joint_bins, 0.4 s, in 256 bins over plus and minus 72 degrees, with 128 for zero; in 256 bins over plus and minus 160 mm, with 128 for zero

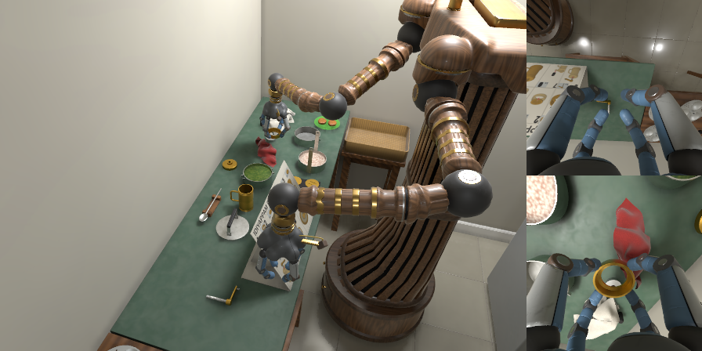R joints -49 66 103 99 -63 -82 -28, 649 -271 116, 1 0 -100, 89 -46 1, 71, tips 0 -46 179, 46 0 179, 0 45 178, -45 0 179. L joints 95 89 -98 97 88 -82 -48, 498 720 304, 0 0 -100, -64 77 0, 40, tips 0 30 179, 29 0 179, 0 -30 179, -29 0 179. Torso joints 505. Base. Camera 445 1410 1246, 12 -75 -65, -99 -16 1

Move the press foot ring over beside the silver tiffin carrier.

112 119 141 143 142 128 103 74 128 128 128 128 128 128 128 128 128 128 128 128 128 128 128 128 128 128 128 52 128 128 128 128 128 128 128 128 128 128 128 128 128 128 128 128
